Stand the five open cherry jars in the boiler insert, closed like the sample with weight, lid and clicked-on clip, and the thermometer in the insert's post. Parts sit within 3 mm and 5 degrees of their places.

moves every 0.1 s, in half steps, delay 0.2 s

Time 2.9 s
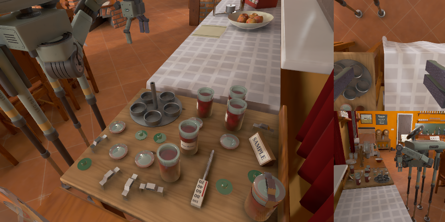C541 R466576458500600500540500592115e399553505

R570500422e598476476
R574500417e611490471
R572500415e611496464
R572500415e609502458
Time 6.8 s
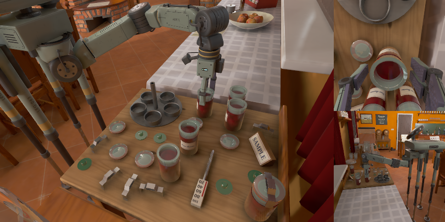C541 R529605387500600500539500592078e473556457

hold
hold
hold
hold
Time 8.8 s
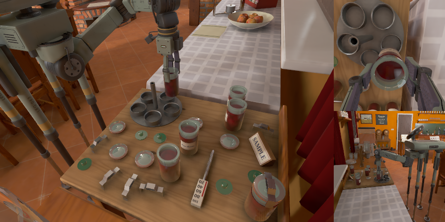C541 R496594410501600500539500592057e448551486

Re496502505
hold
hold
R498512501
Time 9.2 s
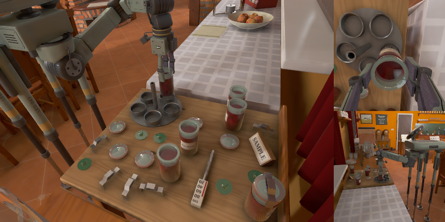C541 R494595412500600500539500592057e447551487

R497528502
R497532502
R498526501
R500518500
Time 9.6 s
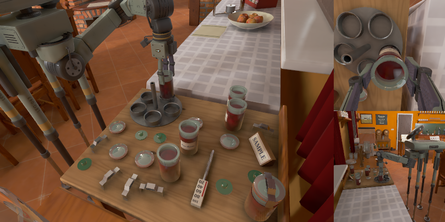C541 R493600412500600500539500592057e447554488

R500512500
R500508500
R500506500502498499511
hold
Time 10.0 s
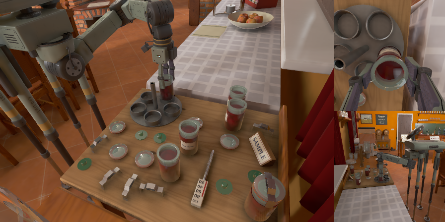C541 R493604412500600500539500592057e447556489

R500500500500500500500
R500500500
R500498500
R500488500
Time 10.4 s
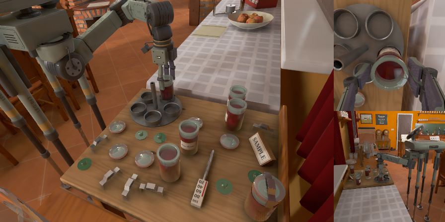C541 R493604412500600500538500592068e447556489

R500472500e495482496
R502452499e495476493
R506440498500502500510e499472488
R525450490500508500500
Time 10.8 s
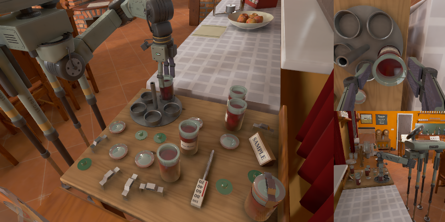C541 R493598412500600500538500592069e447553488

R548470481500514500500
R574490470500522500500
R594498463500528500500e562504439
R602502460500530500500
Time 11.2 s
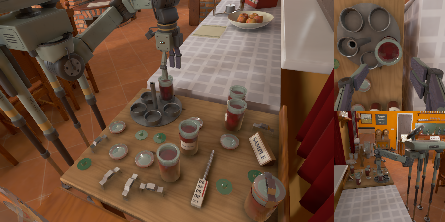C541 R500591409500600500545500589078e450550484

R605500458500530497500
R603502459500530497500e558510423
R603502459500530497500e554508416
R606500460500530497500e551510408
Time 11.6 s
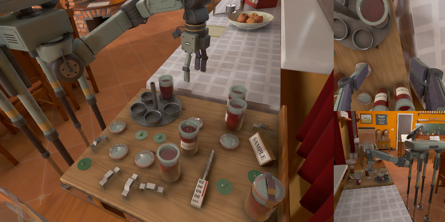C541 R525591400499600500566501575078e467553465

R606504460500530497500e550510397
R602512460500530497500e540514396
R591522463500528497500e533518397
R568526475500520497500
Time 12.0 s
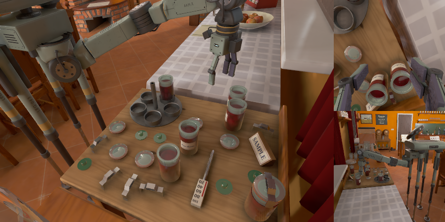C541 R547591391499600500581501559078e478555443

R541522486500512497500
R520512493
R508506497
R503500500500500497500
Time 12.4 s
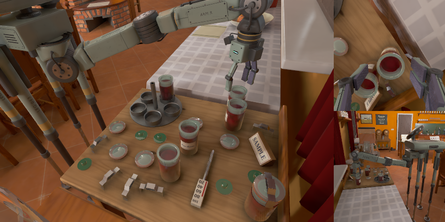C541 R556595387499600500587501550078e481558431

hold
hold
hold
R502514499
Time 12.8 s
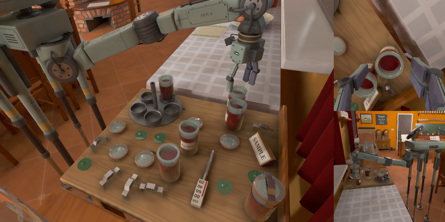C541 R557596387500600500587500550078e481558430

R502526499
R502534499
R500530500
R500524500
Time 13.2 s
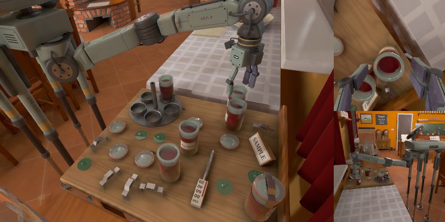C541 R557600387500600500587500550078e482561432

R500518500
R500512500
R500508500
hold
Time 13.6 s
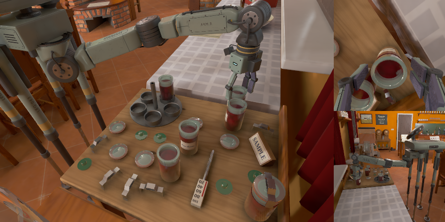C541 R557604387500600500587500550078e482563433

hold
R500500500500500500473
hold
hold
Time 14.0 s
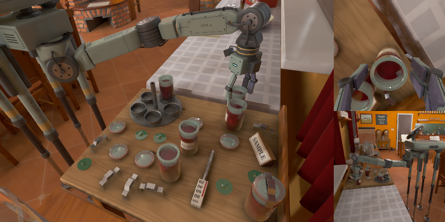C541 R557605387500600500587500550077e482563433

hold
hold
hold
hold
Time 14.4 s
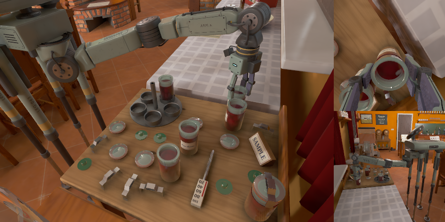C541 R557605387500600500587500550057e482563433

R500500500500500500493
R500498500500500500504
R500490500
R497478502
R481460501e491474511
R463450504499498498500e485468535
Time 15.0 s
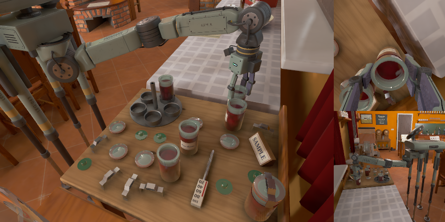C541 R557603387500600500587500550057e482562433

R436458506500496500500e479474561
R415476508500494500500e476482578
R403490507498494501500e472490583
R398494508500494503500e470492575
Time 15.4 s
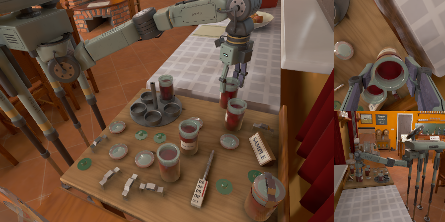C541 R545596388501600501585498552057e478557445

R396496509500494503500e469494568
R396498509500494503500e468494562
R396498509500492503500e465492558
R398498508500492503500e467492550
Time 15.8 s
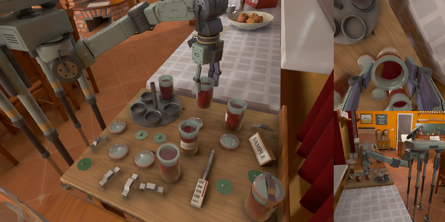C541 R523595390501600500583499556057e471555461

R404496506500494503500e468490545
R416498505500496503500
R437498505500496503500
R463498504
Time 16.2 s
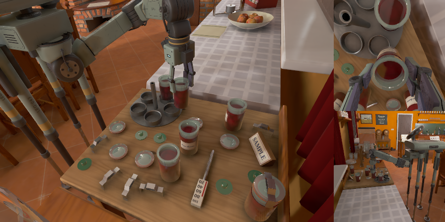C541 R502595391501600500580499560057e464554471

R483498500
R494498499500500500500
hold
hold
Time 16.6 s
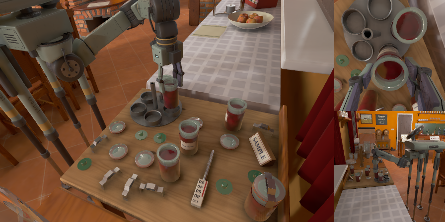C541 R497595392500600500579500561057e462554473

R502512499
R500526497
R499532498
R499526498e499508506
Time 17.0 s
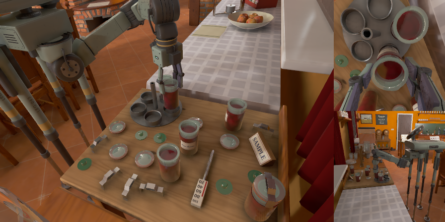C541 R498598392500600500579500561057e463555473

R500518500e500504503
R500510500e500504503
R500508500e500504503
R500506500500500500512e500502503
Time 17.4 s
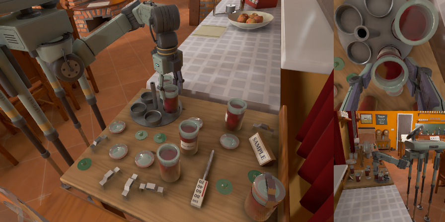C541 R497603391500600500579500561057e463557474

hold
hold
R500502500
R500498500
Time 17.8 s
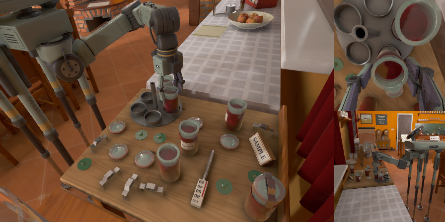C541 R497604391500600500579500561069e463557474

R498486501
R500470500
R502452499
R508440497500500500509
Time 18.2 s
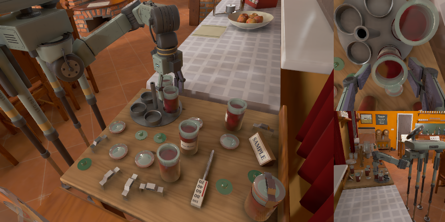C541 R497602392500600500579500561069e463557474

R526452489e507474475
R551472479e518482463
R576490466e534494444
R597498457e543502429
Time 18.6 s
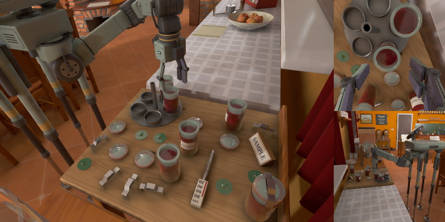C541 R503591389500600500579500561078e465551468

R603500455e544504420
R606500455e541506415
R606502455e538508408
R604506457e532510402
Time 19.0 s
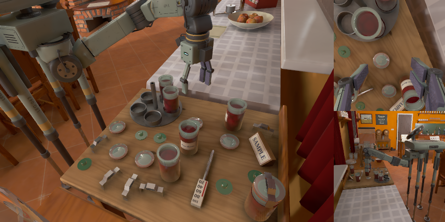C541 R524590380499600500579501561078e474552451

R599512457e527514398
R593520459e523518396
R567524473
R543522482
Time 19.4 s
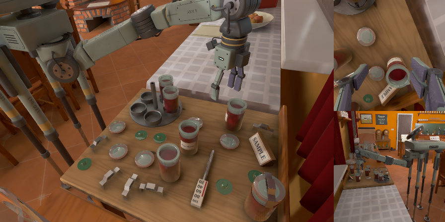C541 R545593371499600500579501561078e480555429

R521514492
hold
hold
hold
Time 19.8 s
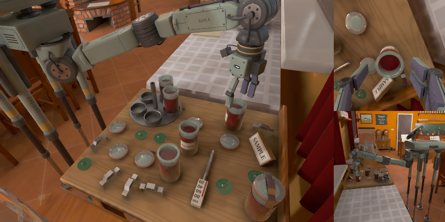C541 R551596368500600500580500561078e482557421

R502514499
R502526499
R503532500
R500532500
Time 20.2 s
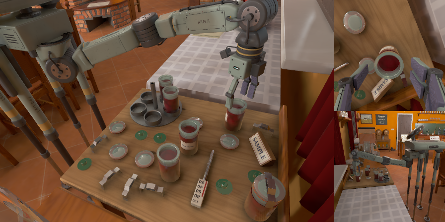C541 R551598368500600500579500561078e482559423

R500526500
R500518500
R500512500
R500508500
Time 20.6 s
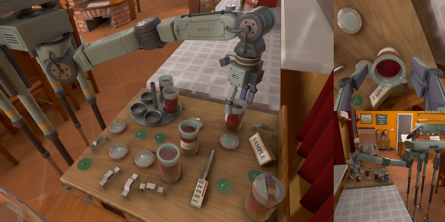C541 R551604368500600500580500561078e483562424

R500504500
hold
R500500500500500500473
hold
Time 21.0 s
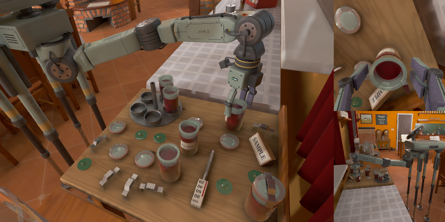C541 R551605368500600500579500561078e483562425

hold
hold
hold
hold
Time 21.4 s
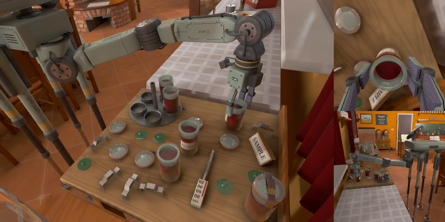C541 R551605368500600500580500561058e483562425

hold
R500500500500500500493
R500498500500500500504
R500486500
R497468502e495478496
R482440510e488462511
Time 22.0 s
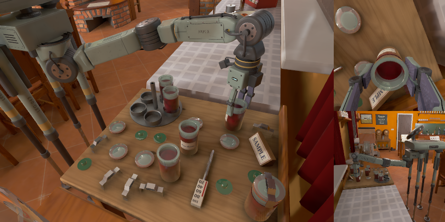C541 R551605368500600500579500561057e483562424

R463416521
R445412533
R433414540
R429420542e469458568
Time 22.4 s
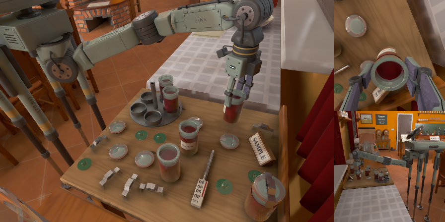C541 R546592371501600500579500561057e480553431

R425422543e466454563
R425424543e464458557
R422424545e461460556
R418432547e459466560
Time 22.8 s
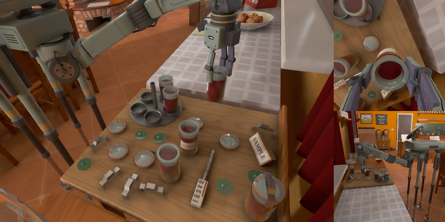C541 R531575380501600500579499561057e473544445

R411446550e455472565
R406468554e451486576
R401484557e447496581
R400494560e445502582
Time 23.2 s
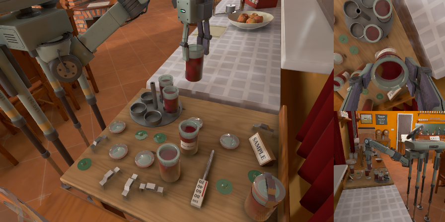C541 R515563389501600500579499561057e466539455

R402498559e443506576
R399504558e441512576
R401514557e441520573
R412538552e446532569
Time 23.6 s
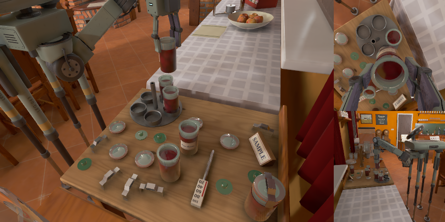C541 R492562403501600500579499561057e450540477

R428562543e456546563
R452584529e470552551
R475594513e481546535
R491596504e474522526
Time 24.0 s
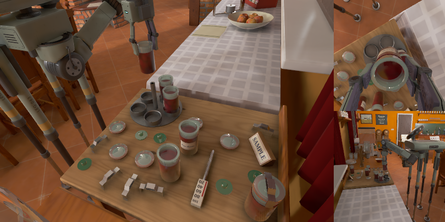C541 R474572413501600500579499561057e440548490

R497588502e477512519
R498564501e489514512
R500538500
R500516500
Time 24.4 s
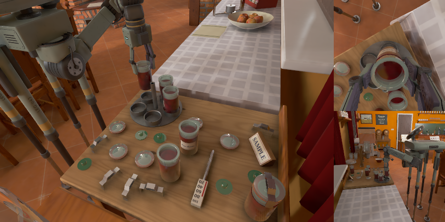C541 R472592414500600500580500561057e437553495

hold
hold
hold
hold
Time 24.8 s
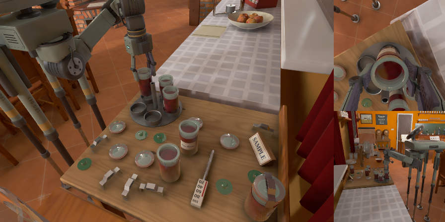C541 R472596414500600500580500561057e437554495

R500512500
R500528500
R500530500
R500526500
R500518500
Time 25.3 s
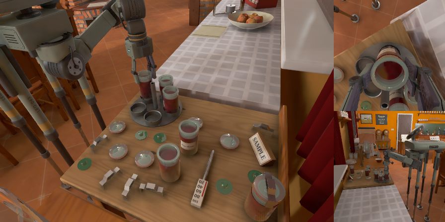C541 R472600414500600500580500561057e437557496

R500512500
R500506500
R500506500500500500511
hold
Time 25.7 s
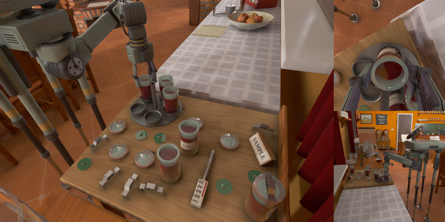C541 R472604414500600500580500561057e438559496

hold
hold
R500498500
R500488500e496488498
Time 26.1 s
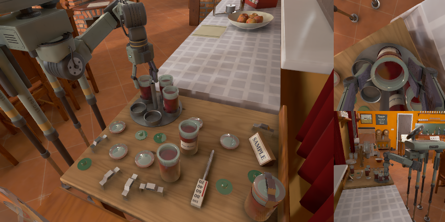C541 R472604414500600500580500561069e438559496

R500474500e495480496
R500458500
R502448496500500500509
R507462483500504500500
